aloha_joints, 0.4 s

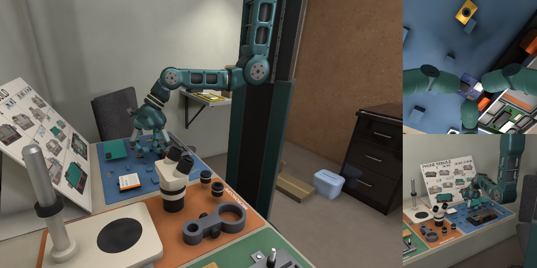R joints 47 -7 99 13 -54 158, 316 -226 841, -1 -1 -100, -87 49 1, 26, tips 0 -20 135, 19 11 136, -19 11 136. Torso joints 807. Base. Camera 769 213 1160, -80 -46 -38, -50 86 2
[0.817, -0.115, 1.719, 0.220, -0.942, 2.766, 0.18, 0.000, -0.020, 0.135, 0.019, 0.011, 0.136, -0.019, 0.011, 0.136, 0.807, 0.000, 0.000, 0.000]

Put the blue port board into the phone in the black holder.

[1.153, -0.184, 1.816, 0.396, -1.101, 2.390, 0.08, 0.000, -0.020, 0.135, 0.016, 0.009, 0.135, -0.016, 0.009, 0.134, 0.807, 0.000, 0.000, 0.000]
